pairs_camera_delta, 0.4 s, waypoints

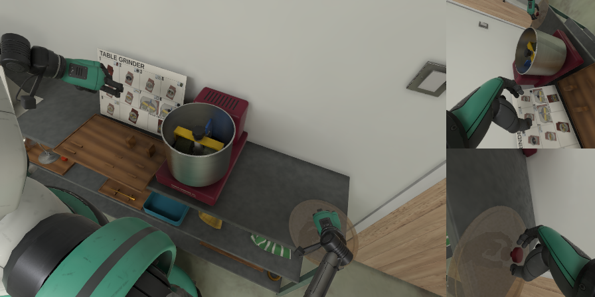R 360 284 829, 46 49 74, -14 -79 60, 46, tips 15 16 124, 24 77 125, 6 77 125, -10 41 66, -21 39 59. L -355 -172 707, -3 6 100, -100 -8 -3, 56, tips 15 -11 125, 23 -82 125, 6 -82 125, -10 -40 66, -22 -39 60. Base. Camera 833, 8 -62 -78

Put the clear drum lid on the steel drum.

R: position x=+0 y=+0 z=+1 rotation rx=-0.1 ry=+0.0 rz=+0.0 grip=+1 thumb thumb_x=+0 thumb_y=+0 thumb_z=+0 index index_x=-1 index_y=+0 index_z=+0 middle middle_x=+0 middle_y=+0 middle_z=+0 ring ring_x=+0 ring_y=+0 ring_z=+0 little little_x=+0 little_y=+0 little_z=-1 | L: position x=-3 y=-1 z=+1 rotation rx=+0.2 ry=-0.3 rz=+0.0 grip=+1 thumb thumb_x=+0 thumb_y=+0 thumb_z=+0 index index_x=+0 index_y=+0 index_z=+0 middle middle_x=+0 middle_y=+0 middle_z=+0 ring ring_x=+0 ring_y=-1 ring_z=+0 little little_x=+0 little_y=+0 little_z=+0 | base forward=+0 left=+0 turn_left=+0.0
